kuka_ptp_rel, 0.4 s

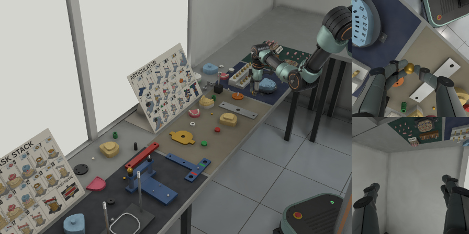R joints -30 9 138 0 -32 -89, 474 -245 1134, 97 4 -25, -7 99 -12, 126, tips 0 -75 146, 12 74 147, -12 74 147. L joints 18 1 75 0 -92 -25, 515 243 867, 1 0 -100, -91 42 -1, 11, tips 0 15 144, 12 -13 146, -12 -13 146. Torso joints 867. Base. Camera -957 1330 2019, 74 -32 -59, -40 -92 0

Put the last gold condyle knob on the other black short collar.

R: PTP_REL {A1 -0.07, A2 0.11, A3 0.04, A4 -0.08, A5 0.05, A6 0.17}
L: PTP_REL {A1 3.97, A2 4.45, A3 0.04, A4 4.45, A5 -4.23, A6 22.84}
L: GRIP(0.0)
L: SET_thumb({thumb_x 0.0, thumb_y -5.7, thumb_z -2.5})
L: SET_index({index_x 0.0, index_y 3.1, index_z -1.1})
L: SET_middle({middle_x 0.0, middle_y 3.1, middle_z -1.1})
